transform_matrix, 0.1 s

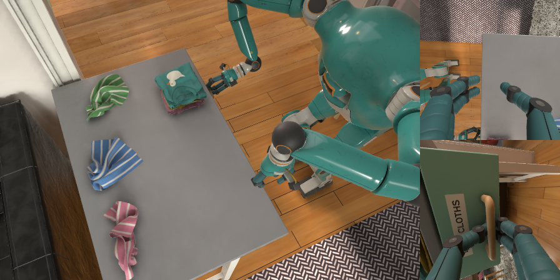R 488 -336 594, 95 0 -31, -31 0 -95, 0, tips 0 -4 142, 12 1 144, -12 1 144. L 549 237 890, -1 1 -100, 100 0 -1, 35, tips 0 27 145, 12 -25 146, -12 -25 147. Base. Camera 863 489 1740, -22 -45 -87, -91 41 2
right matrix: 0.002 -0.305 0.952 0.488 -1.000 0.002 0.002 -0.336 -0.003 -0.952 -0.305 0.594; gripper: 0.000; thumb: 0.000 -0.004 0.142; index: 0.012 0.001 0.144; middle: -0.012 0.001 0.144
left matrix: 0.002 1.000 -0.007 0.549 1.000 -0.002 0.008 0.237 0.008 -0.007 -1.000 0.890; gripper: 0.035; thumb: 0.000 0.027 0.145; index: 0.012 -0.025 0.146; middle: -0.012 -0.025 0.147
base: 0.000 0.000 0.000

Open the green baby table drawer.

right matrix: 0.002 -0.307 0.952 0.476 -1.000 0.002 0.002 -0.336 -0.003 -0.952 -0.307 0.594; thumb: 0.000 0.012 0.132; index: 0.012 -0.012 0.137; middle: -0.012 -0.012 0.137
left gripper: 0.034; thumb: 0.000 0.026 0.145
